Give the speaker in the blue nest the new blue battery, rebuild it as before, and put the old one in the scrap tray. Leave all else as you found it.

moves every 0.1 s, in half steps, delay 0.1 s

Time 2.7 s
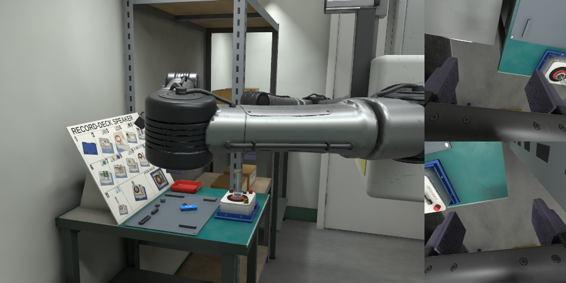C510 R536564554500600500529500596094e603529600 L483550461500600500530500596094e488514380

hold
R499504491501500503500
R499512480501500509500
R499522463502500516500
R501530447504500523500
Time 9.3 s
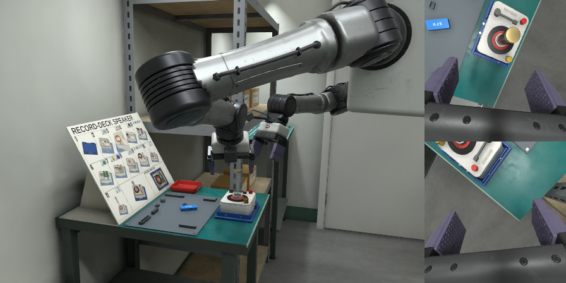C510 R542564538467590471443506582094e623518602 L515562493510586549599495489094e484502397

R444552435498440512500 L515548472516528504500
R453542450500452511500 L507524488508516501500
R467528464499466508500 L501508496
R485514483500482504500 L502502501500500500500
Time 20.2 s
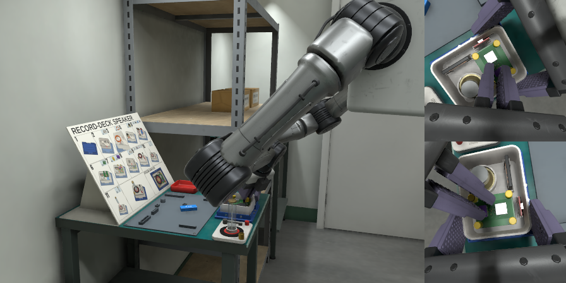C510 R523589520480574436404500529087e604534584 L525584515470584546584500554008e503541420

hold
L494480500500502500500
L483460500500506500500e475474499
L449462499500520500500
L417478498500534500500
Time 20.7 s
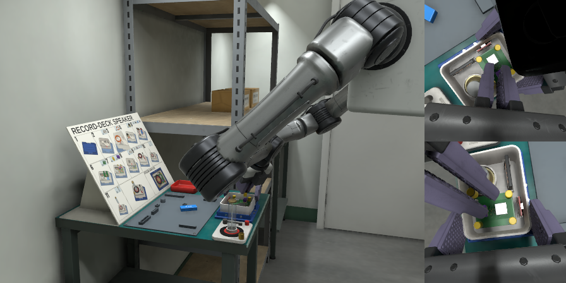C510 R523589520480574436404500529087e603534584 L523579515472584547586500551008e500539420

L397492488498542499500
L397502479500546500500
L402518470500544500500
L413536464500538500500
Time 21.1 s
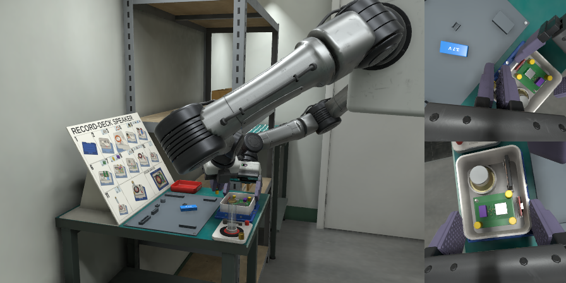C510 R523589520480574436404500529087e604534584 L501578512489584553598500521008e490524411

L445554476500524500500e490476487
L476564489500512500500
L496552499
L501532498
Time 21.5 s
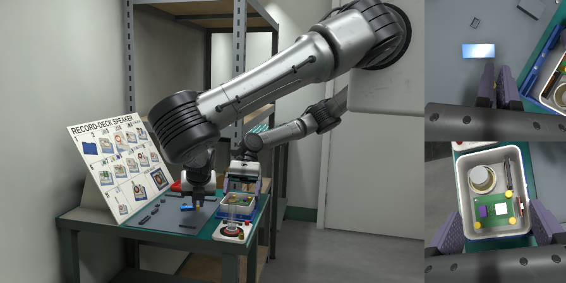C510 R523589520480574436404500529087e603534584 L491591507497584554600500505008e488519408

hold
hold
L501500498
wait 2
L500500500
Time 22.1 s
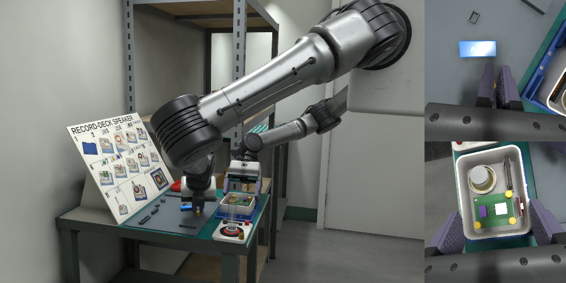C510 R523589520480574436404500529087e604534584 L491593507497584554600500505008e488520408

L500500500500500500510
L500500500500500500505
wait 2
L500488500
L500466500
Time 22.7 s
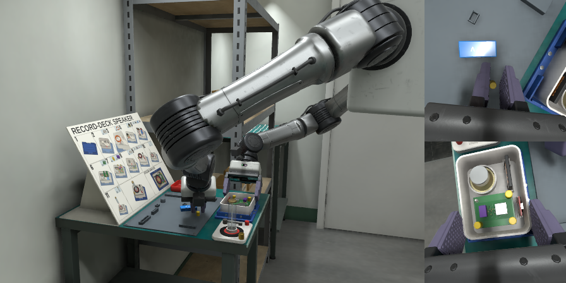C510 R523589520480574436404500529087e604534584 L491593507497584554600500505013e488520408

L509448504502504501500
L531438514506510500500
L557450524511516498500
L582472536514522497500
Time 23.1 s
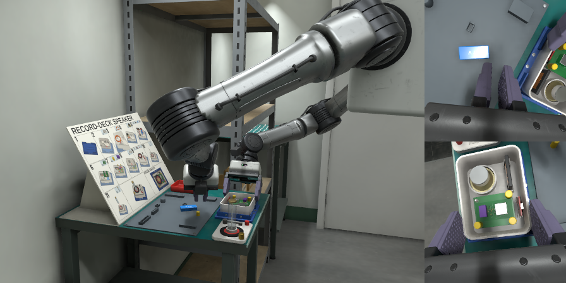C510 R523589520480574436404500529087e604534584 L496581509500582557600500500013e487516407

L592492540515526499500e504520527
L587502536515526499500
L565512525511520498500
L534526513
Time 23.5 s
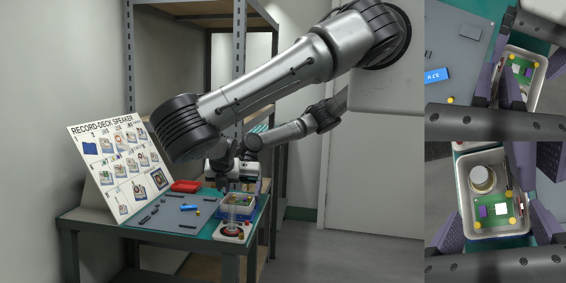C510 R523589520480574436404500529087e603534584 L512579517511576564599500484013e488520411

L509524504502504501500
L503512499502502501500
hold
hold
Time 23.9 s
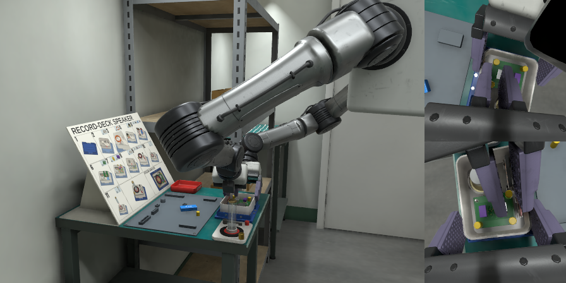C510 R523589520480574436404500529087e603534584 L517583518514574565598500479013e489523413

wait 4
L498500499
hold
hold
hold
L500506500
L500514500
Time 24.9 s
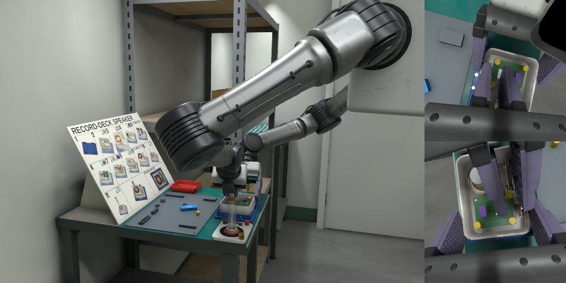C510 R523589520480574436404500529087e603534584 L517583518514574566598500479013e489523413

L501516498
L501514498
L500510500
L500504500
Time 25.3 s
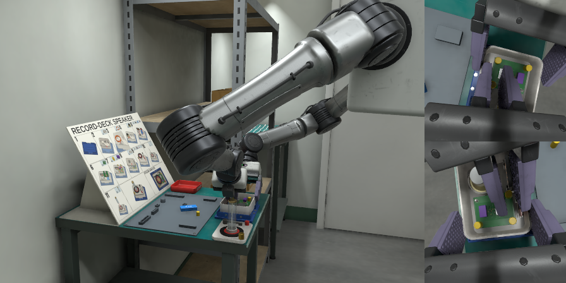C510 R523589520480574436404500529087e603534584 L517586518514574566598500479013e490525413

hold
L500500500500500500487
hold
hold
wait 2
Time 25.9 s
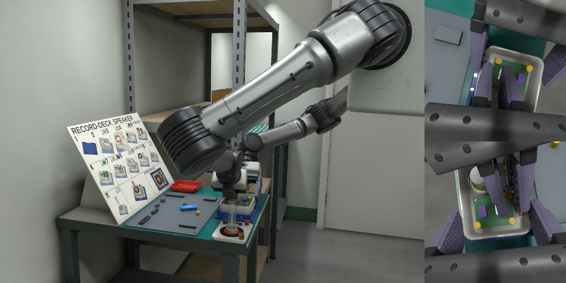C510 R523589520480574436404500529087e603534584 L517587518514574566598500479009e490525414

hold
L501500498
hold
hold
L501494498
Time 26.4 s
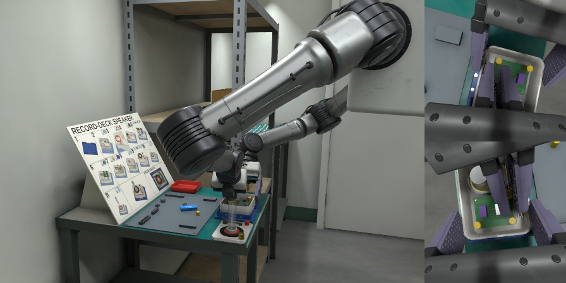C510 R523589520480574436404500529087e604534584 L517587518514574566598500479008e490525414

L501488498
L501484498
L498488499
hold
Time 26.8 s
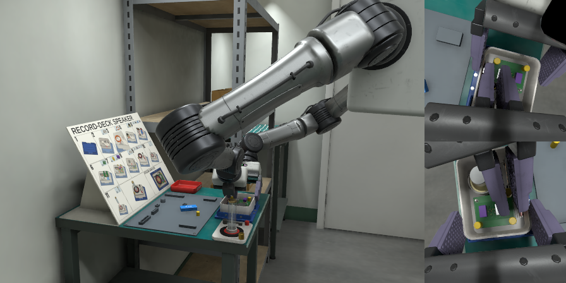C510 R523589520480574436404500529087e604534584 L517584518514574566598500479008e490524413

L500498500
hold
hold
L496480500
L487464506
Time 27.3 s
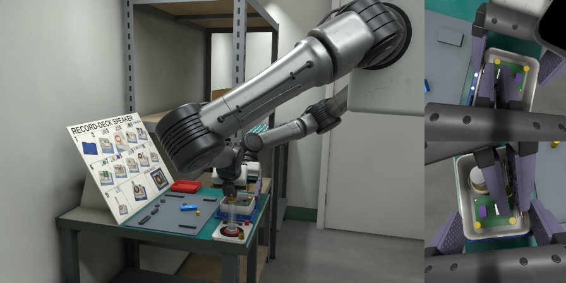C510 R523589520480574436404500529087e603534584 L517584518514574566598500479008e490524413

L459474523
L433496538
L421516544
L425532539
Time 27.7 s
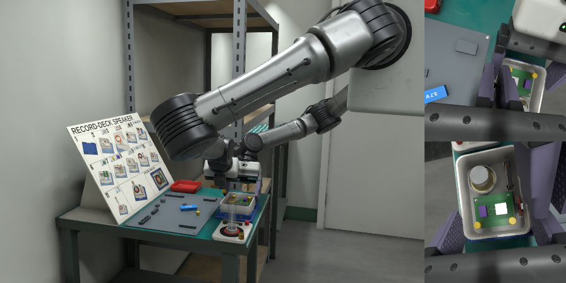C510 R523589520480574436404500529087e604534584 L507580524514574566598500479008e485517420

L455548523e497498540
L483556506
L498544499
L501526498
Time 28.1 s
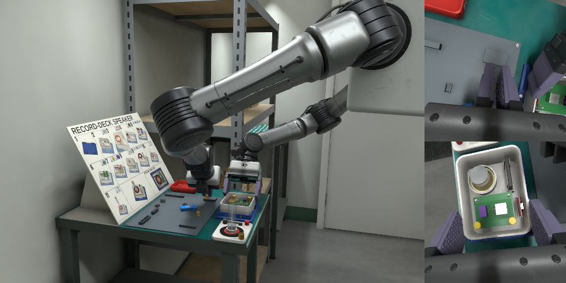C510 R523589520480574436404500529087e603534584 L498590529514574565598500479008e486519426

hold
L501504498
hold
L500500500
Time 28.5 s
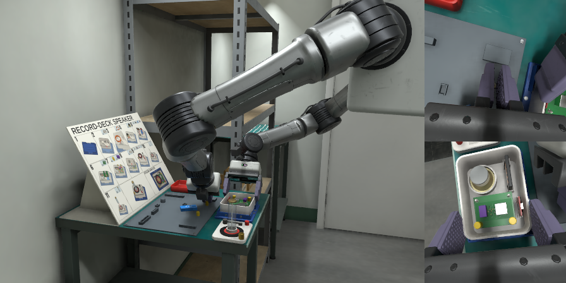C510 R523589520480574436404500529087e604534584 L498592529514574566598500479008e486519426

R500510500
R500506500
R500500500500500500510 L500500500500500500510
L500500500500500500505
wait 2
L500498500
L500480500
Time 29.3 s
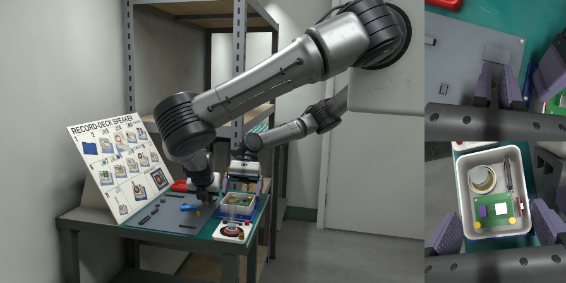C510 R523588520480574436404500529094e604534584 L498592529514574566598500479013e486519426

L501460498498500499500
L505446487493500502500
R498498499500502500500 L513442471485502505540
R500484500503504499500 L527456446471504508540
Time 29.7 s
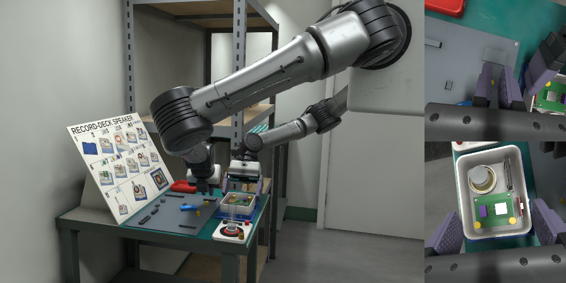C510 R523588520480574436404500529094e604534584 L499584527514576564598500479013e484516424

R499470502505508498500e495478517 L539476423458506509540e484458485
R497460503505512498500 L544490414451506511540
R490458503505512498460 L550500416448508512540
R478478500507512498460 L557518432451508511540
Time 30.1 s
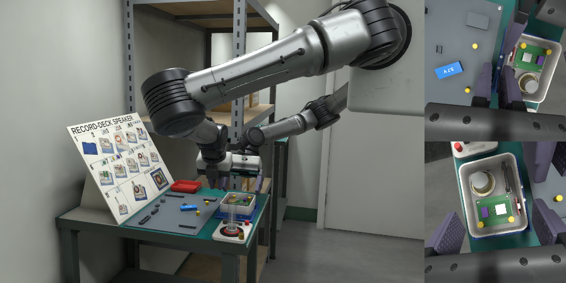C510 R523581520477576440407500536094e603529588 L507577510508593535597501475021e481507421

R467500498505512498460 L557530453457506511540
R473518498503508497500 L540536475471504508540
R489524502 L521532491486502503540
R497518501502502501460 L508520497494500500540
